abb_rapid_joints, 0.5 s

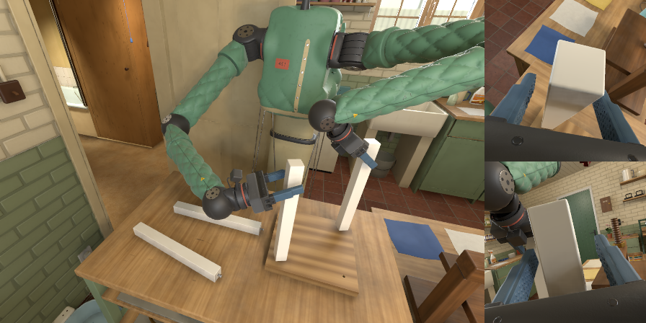R joints 54 18 -68 79 -14 65 -98, 739 182 344, -45 83 34, 88 48 0, 66. L joints 111 49 -128 128 98 -113 14, 515 350 339, -36 67 -65, 88 48 0, 66. Torso joints 925. Camera 1242 252 700, -78 -34 -53, -41 91 3
T_ROB_R: MoveAbsJ [54.2,18.2,-68.2,79.4,-13.7,65.5,-98.0], vmax, fine, tool0;
T_ROB_R: g_MoveTo 65.8;
T_ROB_L: MoveAbsJ [110.8,49.3,-128.3,128.5,97.9,-112.8,14.0], vmax, fine, tool0;
T_ROB_L: g_MoveTo 65.7;
Set_torso [925.1];

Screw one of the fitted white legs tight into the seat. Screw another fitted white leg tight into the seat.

T_ROB_R: MoveAbsJ [67.0,22.1,-78.7,85.4,-27.7,57.4,-86.7], vmax, fine, tool0;
T_ROB_L: MoveAbsJ [113.6,62.4,-122.9,134.0,92.9,-100.6,9.1], vmax, fine, tool0;
Set_torso [926.1];
